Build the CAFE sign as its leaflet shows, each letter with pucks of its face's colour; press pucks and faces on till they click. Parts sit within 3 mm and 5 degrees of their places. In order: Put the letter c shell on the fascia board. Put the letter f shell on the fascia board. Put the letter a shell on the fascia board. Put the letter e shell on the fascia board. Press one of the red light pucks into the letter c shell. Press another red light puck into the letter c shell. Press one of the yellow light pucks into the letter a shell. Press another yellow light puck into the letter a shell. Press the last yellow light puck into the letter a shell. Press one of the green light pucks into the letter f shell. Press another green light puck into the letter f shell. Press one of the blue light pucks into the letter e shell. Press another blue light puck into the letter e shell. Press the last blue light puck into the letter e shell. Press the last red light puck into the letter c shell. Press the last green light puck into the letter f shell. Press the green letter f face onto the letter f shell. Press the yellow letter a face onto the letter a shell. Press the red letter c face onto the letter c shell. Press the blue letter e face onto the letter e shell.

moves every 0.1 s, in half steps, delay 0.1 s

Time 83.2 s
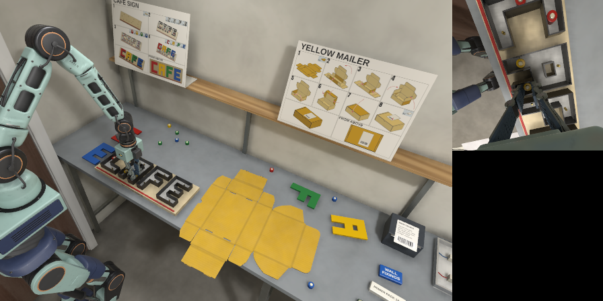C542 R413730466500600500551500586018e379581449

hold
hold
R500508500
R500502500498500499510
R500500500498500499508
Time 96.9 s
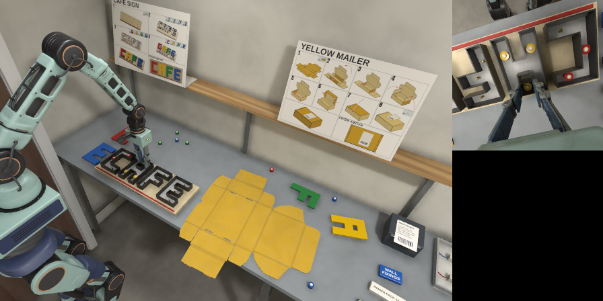C542 R417730488500600500414500551027e389586448

R500480500
R500470500
R502466505500500500506
R505476530
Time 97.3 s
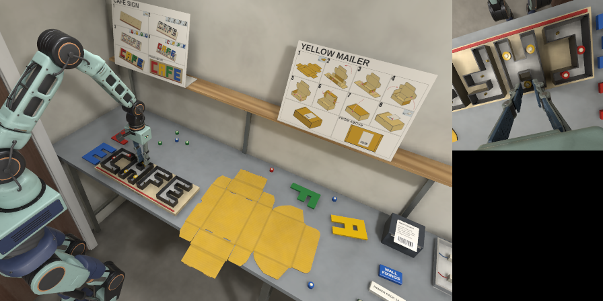C542 R417725488500600500414500551027e388584447

R513492560
R518506589
R523512610
R525514620
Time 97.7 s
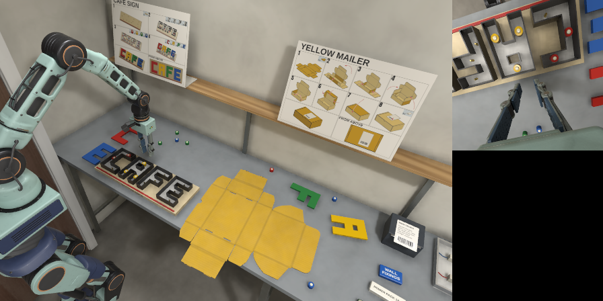C542 R420723503500600500414500551033e388587451

R524514622
R521512609
R519514592
R514518561
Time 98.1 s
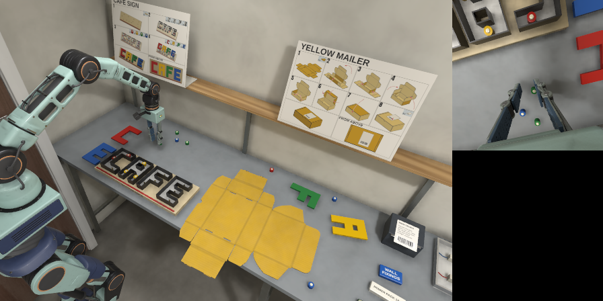C542 R425726527499600499414500551033e389605463

R508520533
R504512513
R502504505
hold
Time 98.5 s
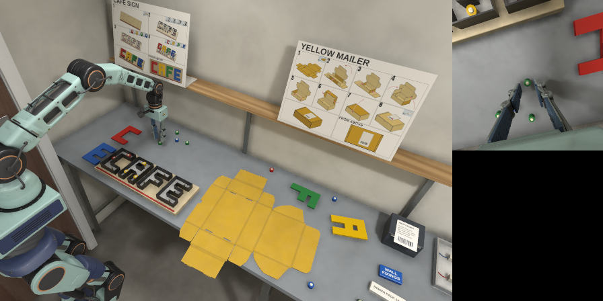C542 R426729534500600499414500551033e390615468

hold
R501508498
R501518498
R501524498
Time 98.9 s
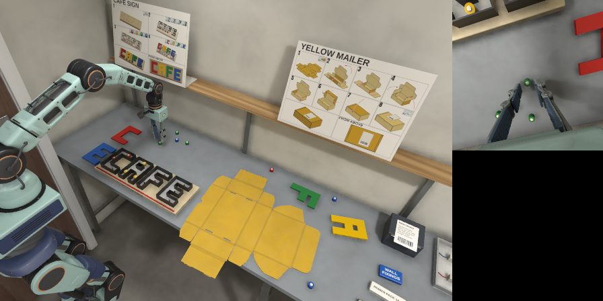C542 R426731534500600500414500551033e390615468

R500524500
R500520500
R500514500
hold
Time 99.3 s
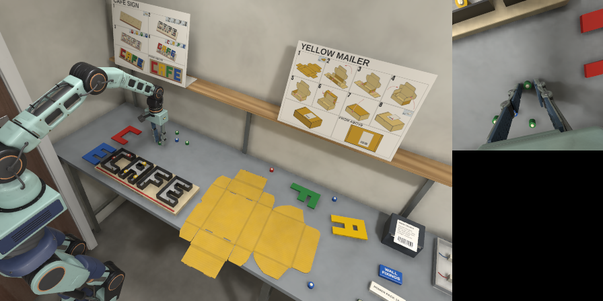C542 R426735534500600500414500551033e391618469

R500504500
R500502500500500500476
hold
hold
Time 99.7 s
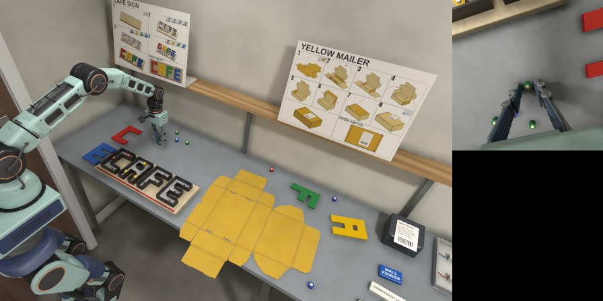C542 R426736534500600500414500551027e391618469

hold
hold
hold
hold
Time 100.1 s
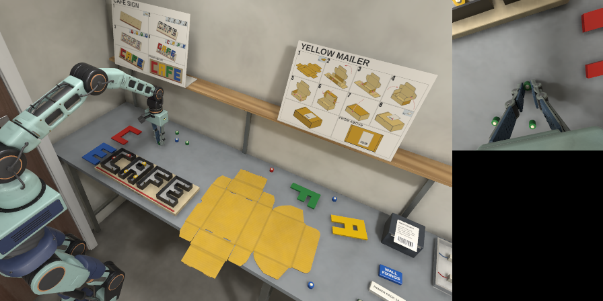C542 R426736534500600500414500551018e391618469

hold
R499484497
R501468489
R504458464
R508462435
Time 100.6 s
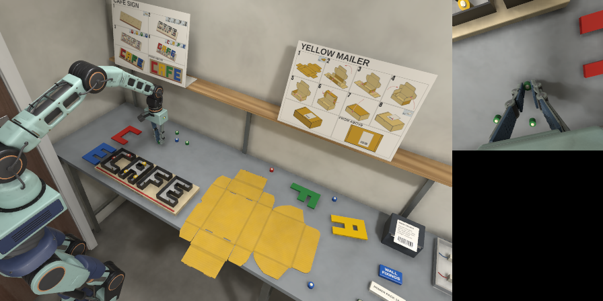C542 R426732533500600500414500551018e390615468

R511470407
R513478390
R513480381
R511480380
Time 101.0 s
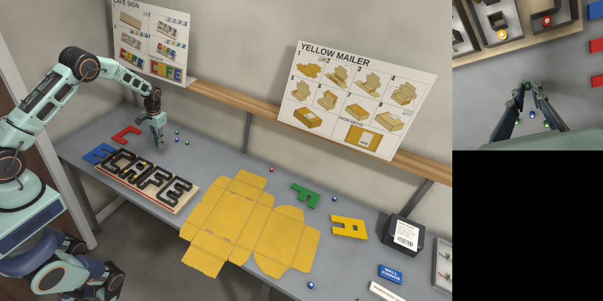C542 R429726514501600501414500551018e392599458

R511482380
R513482379
R513482379
R512484383
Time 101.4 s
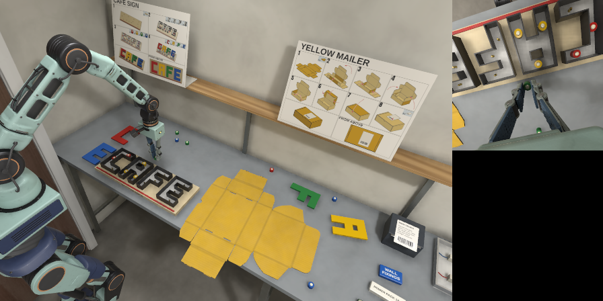C542 R432721485501600501414500551018e394583440

R509490397
R509498420
R506512452
R503520477
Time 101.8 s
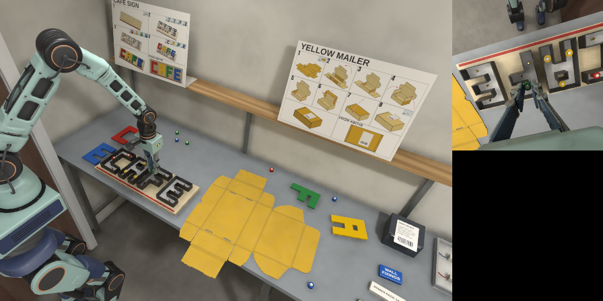C542 R434719466500600501414500551018e395578432

R501516494
hold
R500500500
hold
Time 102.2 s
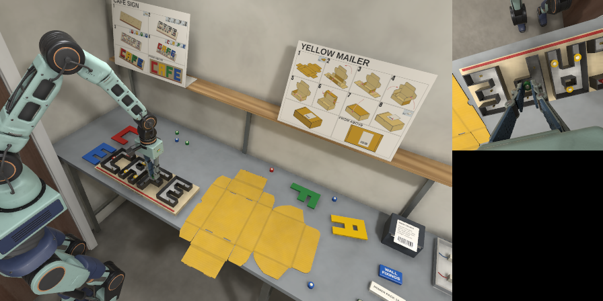C542 R434722463500600500414500551018e397579431

R500502500
R500508500
R502514501
R502514501
R500512500
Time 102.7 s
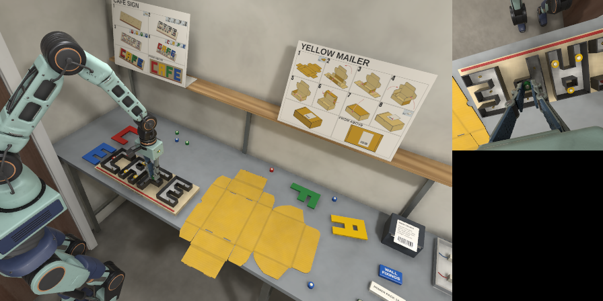C542 R434724463500600500414500551018e398580432

R500512500
R500512500
R500516500
R500518500
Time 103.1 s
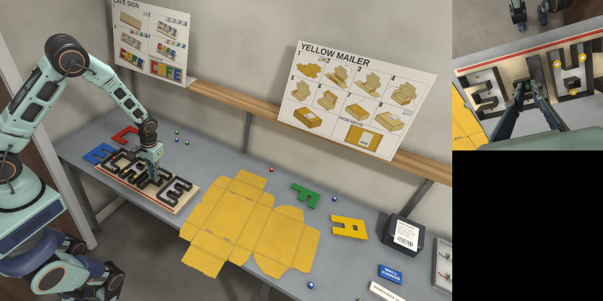C542 R434727463500600500414500551018e399582433

R500522500
R500522500
R500516500
hold
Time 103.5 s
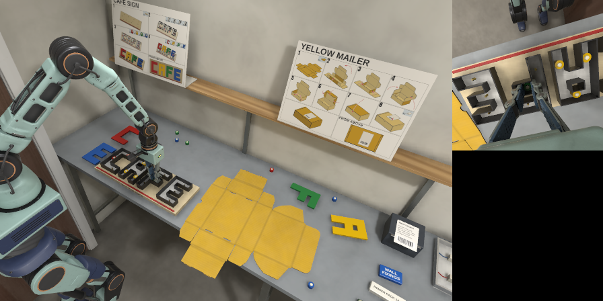C542 R434730463500600500414500551018e400584434

hold
R500508500
R500502500502500501510
R500500500502500501508
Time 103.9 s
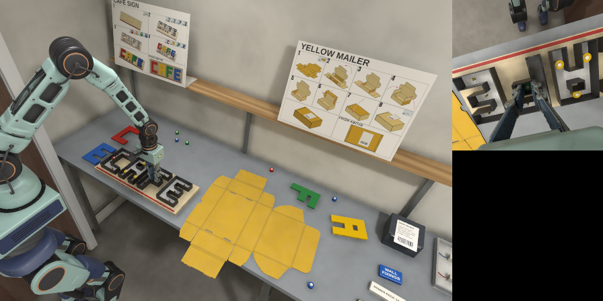C542 R434730463500600500414500551019e400584435

hold
hold
hold
hold
R500490500
